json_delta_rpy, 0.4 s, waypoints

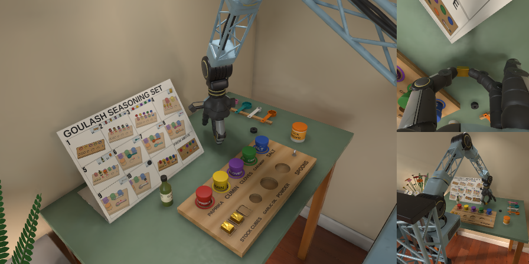R 761 -122 50, 1 -1 -100, 82 -57 1, 23, tips 0 -24 175, 30 104 173, 0 22 177, -30 107 170. Camera 166 518 686, 60 -55 -58, -70 -72 -5

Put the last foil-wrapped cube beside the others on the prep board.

{"arm": {"position": {"x": 0.1, "y": 0.1, "z": 8.8}, "rotation": {"roll": 0.0, "pitch": 0.1, "yaw": 0.0}, "grip": 0.05, "thumb": {"thumb_x": 0.0, "thumb_y": 12.0, "thumb_z": -4.0}, "index": {"index_x": 0.0, "index_y": 4.9, "index_z": -3.5}, "middle": {"middle_x": 0.0, "middle_y": -20.0, "middle_z": -7.0}, "ring": {"ring_x": 0.0, "ring_y": -9.9, "ring_z": 5.2}}}
